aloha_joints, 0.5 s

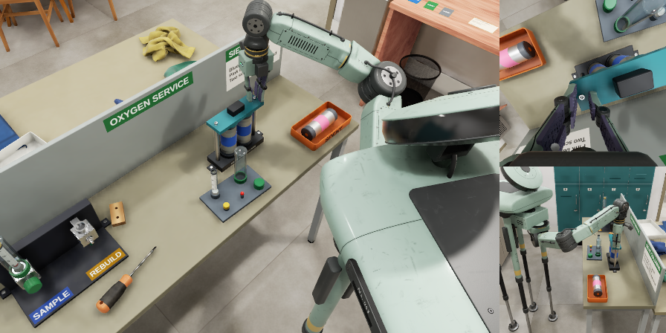R joints 28 109 -71 89 110 -109 -125, 700 169 192, 1 0 -100, -20 98 0, 19. Torso joints 612. Base. Camera -168 407 961, 61 -16 -78, -23 -97 3
[0.490, 1.910, -1.232, 1.548, 1.915, -1.899, -2.175, 0.16, 0.612, 0.000, 0.000, 0.000]

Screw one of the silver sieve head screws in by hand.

[0.472, 1.863, -1.190, 1.545, 1.874, -1.945, -2.692, 0.16, 0.612, 0.000, 0.000, 0.000]
